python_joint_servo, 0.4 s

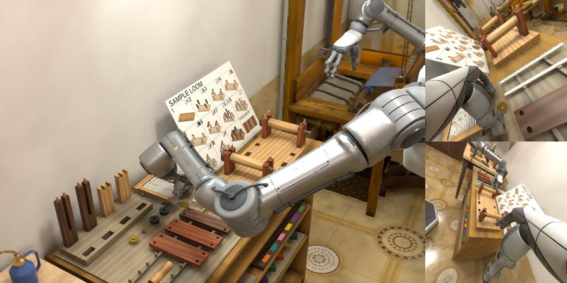R joints 48 51 -19 96 95 -93 -39, 648 -269 1003, 0 0 -100, 13 99 0, 104, tips 9 -10 133, 26 112 135, 6 113 135, -10 43 72. L joints 23 57 -16 82 92 -72 -59, 603 468 780, 1 -2 -100, -45 89 -2, 28, tips 14 -19 122, 17 -79 123, 7 -47 81, -11 -44 71. Torso joints 708. Base. Camera -424 1069 1678, 71 -49 -51, -58 -82 -2
right.servo_j([0.839, 0.884, -0.338, 1.676, 1.650, -1.619, -0.680])
right.gripper.move(0.104)
right.move_thumb(0.009, -0.010, 0.133)
right.move_index(0.026, 0.112, 0.135)
right.move_middle(0.006, 0.113, 0.135)
right.move_ring(-0.010, 0.043, 0.072)
left.servo_j([0.395, 0.991, -0.284, 1.432, 1.602, -1.255, -1.032])
left.gripper.move(0.028)
left.move_thumb(0.014, -0.019, 0.122)
left.move_index(0.017, -0.079, 0.123)
left.move_middle(0.007, -0.047, 0.081)
left.move_ring(-0.011, -0.044, 0.071)
torso.move(0.708)
base.move(0.000, 0.000, 0.000)

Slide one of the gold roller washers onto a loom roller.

right.move_middle(0.007, 0.113, 0.135)
right.move_ring(-0.010, 0.043, 0.071)
left.servo_j([0.397, 1.000, -0.292, 1.427, 1.590, -1.260, -1.023])
left.gripper.move(0.023)
left.move_thumb(0.015, -0.022, 0.122)
left.move_index(0.017, -0.076, 0.123)
left.move_middle(0.007, -0.047, 0.080)
